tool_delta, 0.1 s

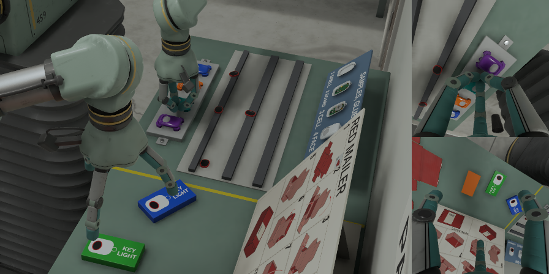R -119 726 686, 0 100 0, 36 0 93, 142, tips 0 -82 147, 71 41 147, -71 41 147. L -47 910 1134, 0 100 1, -67 1 -74, 2, tips 0 9 147, 7 -4 147, -8 -5 147. Camera 946, 1 66 75, 100 -2 0

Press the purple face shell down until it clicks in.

R500500500500500500500 L510522504500500493499t500500500i500501500m501501500
